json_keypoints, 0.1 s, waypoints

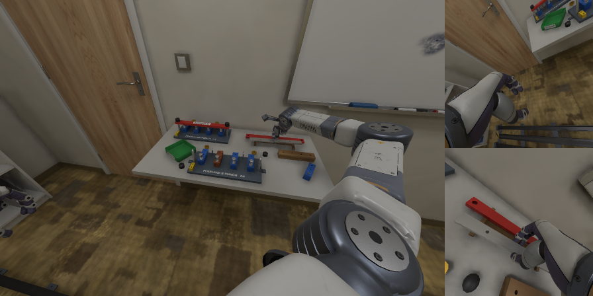R 459 -753 37, 0 0 -100, 60 -80 0, 21, tips 15 28 124, 24 63 126, 6 64 125, -10 42 56, -22 42 51. L 591 202 156, 0 0 -100, -84 54 0, 41, tips 15 -19 124, 24 -75 125, 7 -75 126, -10 -40 66, -21 -39 60. Base. Head -41 37. Camera 115 -57 527, 60 -52 -61, -66 -75 0
{"right": {"points": [459.0, -753.8, 157.5, 446.8, -736.9, 37.5, 471.4, -769.6, 37.4], "thumb": [14.8, 27.8, 124.3], "index": [24.5, 63.4, 125.7], "middle": [6.0, 64.1, 125.2], "ring": [-10.0, 42.0, 56.1], "little": [-21.7, 41.5, 51.0]}, "left": {"points": [590.4, 201.7, 276.5, 565.2, 218.3, 156.4, 616.6, 185.2, 156.6], "thumb": [14.6, -19.1, 124.3], "index": [23.9, -74.8, 125.3], "middle": [6.5, -75.4, 125.5], "ring": [-10.0, -40.0, 66.0], "little": [-20.9, -38.8, 59.8]}, "base": [0.0, 0.0, 0.000], "head": [-0.715, 0.654]}

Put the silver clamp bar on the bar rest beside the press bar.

{"right": {"points": [457.5, -757.7, 145.5, 450.1, -747.2, 25.5, 465.9, -768.0, 25.5], "thumb": [17.8, 45.8, 119.3], "index": [22.2, 53.1, 122.6], "middle": [6.3, 55.6, 122.1], "ring": [-10.0, 42.6, 55.5], "little": [-20.9, 40.2, 52.2]}, "left": {"points": [591.1, 201.6, 276.4, 565.1, 218.4, 156.5, 616.7, 185.7, 156.3], "thumb": [14.7, -18.9, 124.3], "index": [23.9, -74.2, 125.3], "ring": [-10.0, -40.0, 66.2], "little": [-20.6, -38.8, 59.8]}, "head": [-0.713, 0.655]}
